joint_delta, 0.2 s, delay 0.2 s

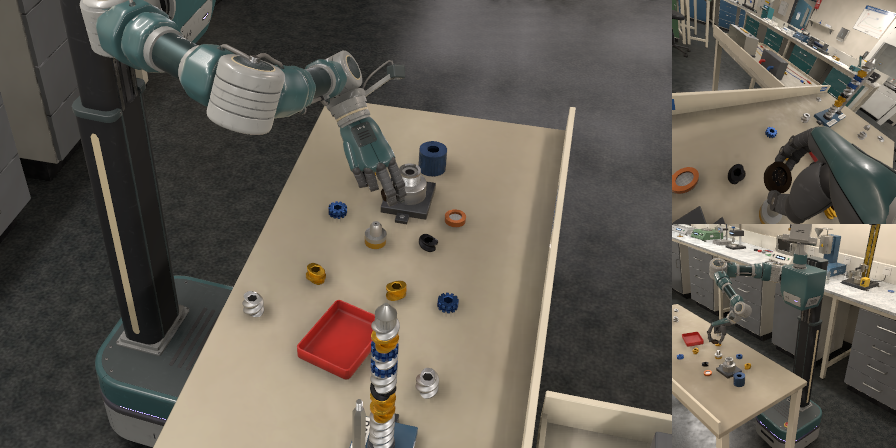R joints 95 31 -117 117 -134 96 -28, 522 -107 903, 27 4 -96, 57 -81 12, 32, tips 15 22 124, 25 70 126, 6 69 125, -10 42 56, -22 41 51. Torso joints 692. Base. Camera 852 -1352 1919, -25 72 -65, 95 32 -1

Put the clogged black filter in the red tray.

R497622454520430489536486t502523494i498488497m500491497r500500500l501499501 B500500500
